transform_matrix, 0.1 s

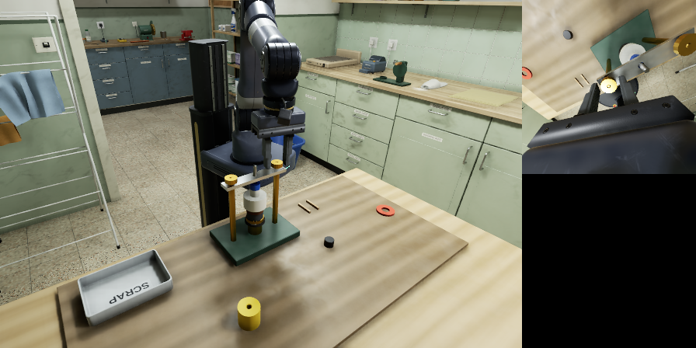R 426 -287 1028, 0 0 -100, -43 -90 0, 38. Base. Camera 849 -804 1360, -59 65 -48, 73 68 1
matrix: 0.902 -0.431 -0.004 0.426 -0.431 -0.902 0.003 -0.287 -0.005 0.000 -1.000 1.028; gripper: 0.038
base: 0.000 0.000 0.000

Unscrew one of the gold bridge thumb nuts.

matrix: 0.904 -0.427 -0.004 0.426 -0.427 -0.904 0.002 -0.287 -0.005 0.000 -1.000 1.028; gripper: 0.017
